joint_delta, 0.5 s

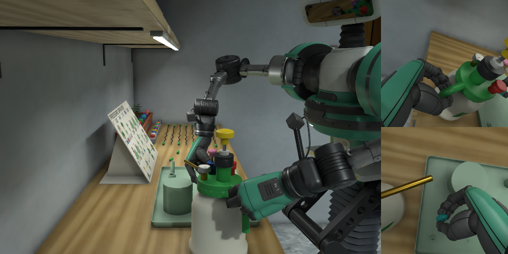R joints 98 49 -111 115 82 -61 105, 401 -75 114, -40 50 -77, 71 -37 -60, 9, tips 16 36 124, 23 61 125, 6 59 125, -10 42 56, -22 42 51. L joints 10 102 -36 131 142 -6 9, 389 198 179, -2 -82 -57, -98 -10 17, 12, tips 15 -33 124, 24 -60 125, 7 -59 125, -10 -42 56, -22 -42 51. Torso joints 284. Base. Camera 622 859 474, -17 -96 -20, -98 17 1

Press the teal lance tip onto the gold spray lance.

R457539574372756481364491t501512496i498491497m500495498r500500500l501499501 L500500500500500499500488t502487496i498508497m499506497r500500500l500500500 B500500500
